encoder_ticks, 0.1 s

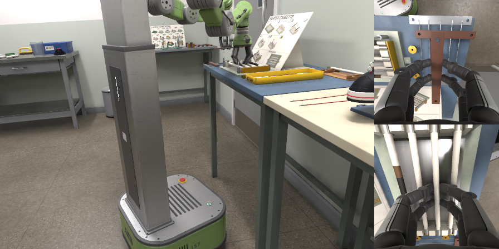R joints -31 16 26 65 130 135 2, 501 54 857, 0 0 -100, -93 36 0, 6, tips 18 -11 146, 18 12 146, -18 12 146, -18 -10 146. L joints 11 19 42 48 53 -139 -69, 594 301 926, 1 0 -100, 36 93 0, 16, tips 18 16 146, 18 -16 146, -18 -16 146, -18 16 146. Torso joints 736. Base. Camera -446 -997 1055, 46 81 -35, 86 -51 -6
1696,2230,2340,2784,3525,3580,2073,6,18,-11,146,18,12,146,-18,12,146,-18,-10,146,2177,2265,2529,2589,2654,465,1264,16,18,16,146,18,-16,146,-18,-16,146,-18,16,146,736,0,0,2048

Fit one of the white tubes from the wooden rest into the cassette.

1696,2230,2338,2784,3527,3578,2074,8,18,-11,146,18,12,146,-18,13,146,-18,-11,146,2177,2265,2529,2589,2654,466,1264,1,18,-1,139,18,7,136,-18,9,135,-18,-9,135,736,0,0,2048
